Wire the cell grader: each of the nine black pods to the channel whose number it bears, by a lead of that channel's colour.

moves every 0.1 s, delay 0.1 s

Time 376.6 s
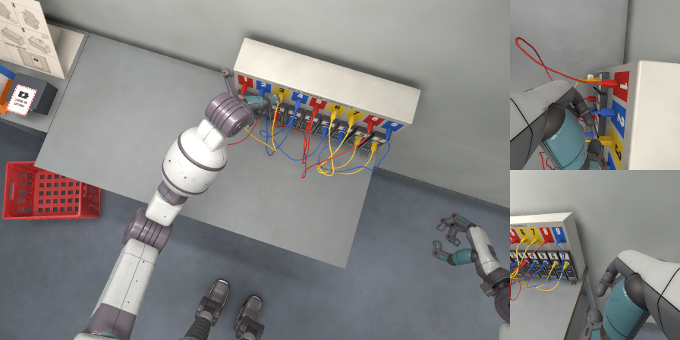C581 R617755249442579518537507593013t524535633i526582635m509555593e620710101 L504753342580547536550414502014t524466633i526417635m509446593e415763249

L467472484506515507500
L469475486507517507500
L470478488507517506500e462488506
L472480490508517505500e453482508
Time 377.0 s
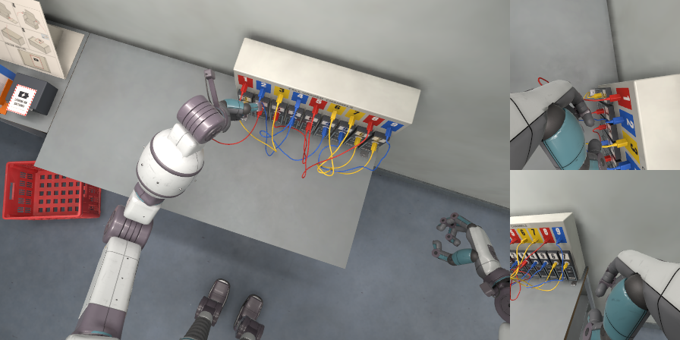C581 R617755249442579518537507593013t524535633i526582635m509555593e620710101 L491741334582552523557420482013t524465633i526418635m509446593e401761252

L473483491509517505500e447479507
L474485491509518504500e444476505
L474485491509518503500e445474502
L474486492509517503500e452479497
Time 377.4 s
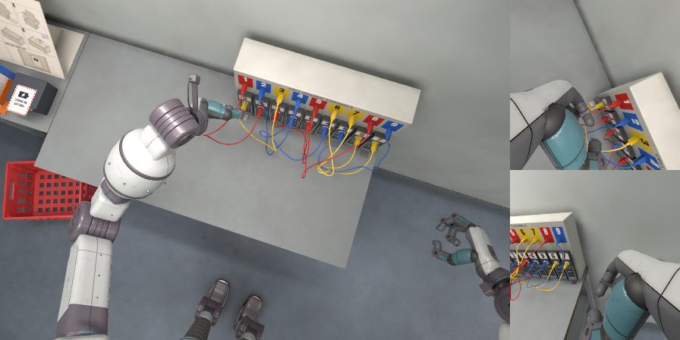C581 R617755249442579518537507593013t524535633i526582635m509555593e620710101 L479734330582556510555427458013t524465633i526418635m509446593e380752254

L475489492509517502500
L475490492509517501500
L474490493510517501500
L474491493510517502500
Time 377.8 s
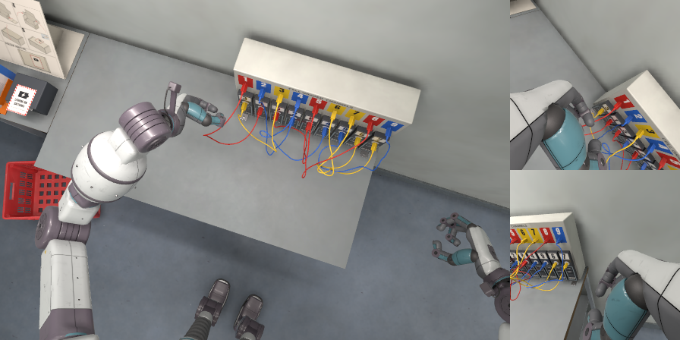C581 R617755249442579518537507593013t524535633i526582635m509555593e620710101 L469730326582558498544436436013t524465633i526418635m509446593e362746252

L473492493509517502500
L473493493509517501500
L472496493510517501500
L471497493510516502500
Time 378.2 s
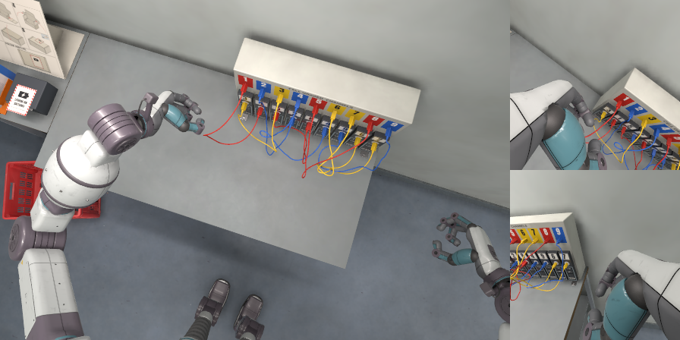C581 R617755249442579518537507593013t524535633i526582635m509555593e620710101 L457727322578561487527448419013t524465633i526418635m509446593e348741245

L470499492510516502500
L469501492510516502500
L468505492511516503500
L467507493511515504500
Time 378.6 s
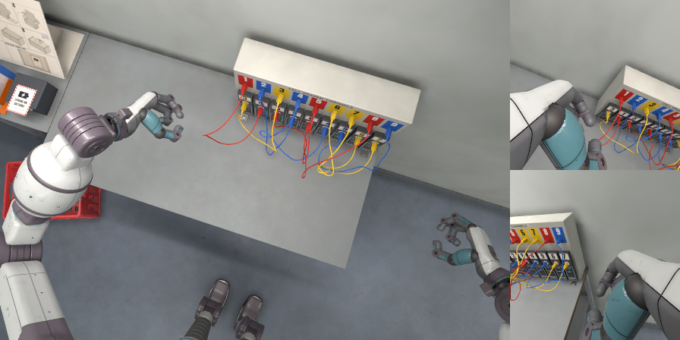C581 R617755249442579518537507593013t524535633i526582635m509555593e620710101 L444727319572566479508462408013t524465633i526418635m509446593e335737236

L466513493511514504500
L466518492512514504500
L467527492513514504500
L469533493512513504500
